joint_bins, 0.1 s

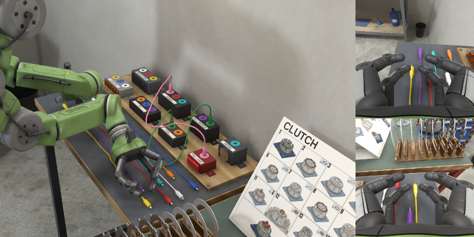R joints -20 -45 61 65 -9 -128 -113, 319 -324 62, -1 -86 -51, -100 3 -3, 36, tips 18 -26 131, 18 26 130, -18 16 147, -18 -16 147. L joints -29 -41 66 54 2 -140 -99, 327 274 62, 0 86 -51, 100 2 2, 36, tips 18 26 131, 18 -26 130, -18 -16 146, -18 16 147. Torso joints 783. Base. Camera -161 -1246 904, 45 72 -52, 85 -53 1

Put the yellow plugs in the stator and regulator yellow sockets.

126 130 125 124 124 130 128 73 128 128 128 128 128 128 128 128 128 128 128 128 127 130 125 126 126 130 126 74 128 128 128 128 128 128 128 128 128 128 128 128 128 128 128 128
